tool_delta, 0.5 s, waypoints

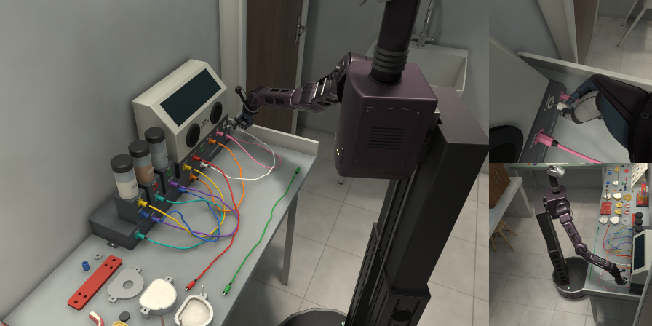R -45 904 1387, -73 67 -16, 36 57 73, 2, tips 13 29 105, 13 50 105, 6 38 53, -8 36 47, -18 35 43. Base. Camera 1012, 0 62 79, 100 0 0

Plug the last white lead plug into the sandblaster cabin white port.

R506501504499500500498t502513496i502486495m500499501r500499500l501499500 B500500500
